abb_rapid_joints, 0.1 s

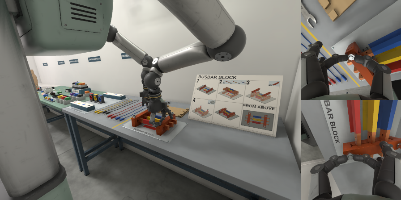R joints 54 28 -92 107 -77 -45 168, 385 -86 64, 16 0 -99, 99 -4 16, 11, tips 0 -17 129, 23 78 145, 0 12 130, -23 78 145. L joints 84 8 -128 81 -56 -8 -144, 524 97 63, 10 12 -99, -62 -77 -16, 12, tips 0 17 129, 23 -77 145, 0 -13 130, -23 -78 145. Torso joints 892. Base. Camera -135 -450 387, 75 60 -29, 61 -79 -7
T_ROB_R: MoveAbsJ [53.7,27.5,-92.4,107.0,-77.3,-45.4,167.6], vmax, fine, tool0;
T_ROB_R: g_MoveTo 11.4;
T_ROB_R: Set_thumb [0.0,-16.7,128.8];
T_ROB_R: Set_index [23.0,77.7,144.9];
T_ROB_R: Set_middle [0.0,12.4,130.4];
T_ROB_R: Set_ring [-23.0,78.2,144.7];
T_ROB_L: MoveAbsJ [83.9,8.4,-128.3,80.9,-55.8,-7.8,-143.7], vmax, fine, tool0;
T_ROB_L: g_MoveTo 12.0;
T_ROB_L: Set_thumb [0.0,16.8,129.0];
T_ROB_L: Set_index [23.0,-77.2,144.7];
T_ROB_L: Set_middle [0.0,-12.9,130.0];
T_ROB_L: Set_ring [-23.0,-77.7,144.8];
Set_torso [892.2];
Set_base [0.0,0.0,0.0];

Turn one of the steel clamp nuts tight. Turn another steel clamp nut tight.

T_ROB_R: MoveAbsJ [54.4,28.4,-93.1,107.2,-74.9,-43.9,156.9], vmax, fine, tool0;
T_ROB_R: g_MoveTo 13.5;
T_ROB_R: Set_thumb [0.0,-17.6,128.9];
T_ROB_R: Set_index [23.0,78.6,144.8];
T_ROB_R: Set_middle [0.0,13.4,130.5];
T_ROB_R: Set_ring [-23.0,78.3,144.6];
T_ROB_L: MoveAbsJ [83.2,8.8,-127.1,80.2,-56.6,-7.2,-140.4], vmax, fine, tool0;
T_ROB_L: g_MoveTo 13.9;
T_ROB_L: Set_thumb [0.0,17.7,129.2];
T_ROB_L: Set_index [23.0,-77.2,144.6];
T_ROB_L: Set_middle [0.0,-13.7,130.3];
T_ROB_L: Set_ring [-23.0,-78.2,144.6];
Set_base [0.0,-0.1,0.0];
